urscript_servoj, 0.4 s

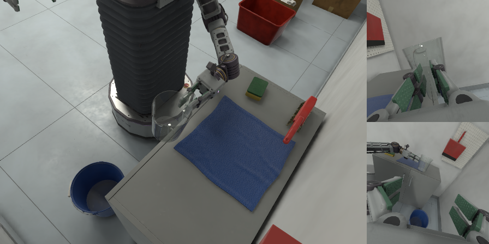R joints 35 41 -27 121 99 -64 139, 488 -20 1082, 8 92 -37, 99 -3 14, 112. L joints -34 2 52 128 -80 45 -58, 388 538 935, 100 -6 -5, -5 -99 15, 20. Torso joints 302. Camera 805 794 1563, -47 -29 -83, -63 78 8
servoj([0.6056, 0.7189, -0.4797, 2.1186, 1.7225, -1.1178, 2.4187]) # right
rq_move(0) # right
servoj([-0.6004, 0.0274, 0.9141, 2.2330, -1.4044, 0.7879, -1.0145]) # left
rq_move(209) # left
set_torso([0.302])

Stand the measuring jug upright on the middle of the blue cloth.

servoj([-0.6115, -0.0530, 1.0200, 2.2350, -1.4624, 0.6681, -1.0998]) # left
rq_move(255) # left
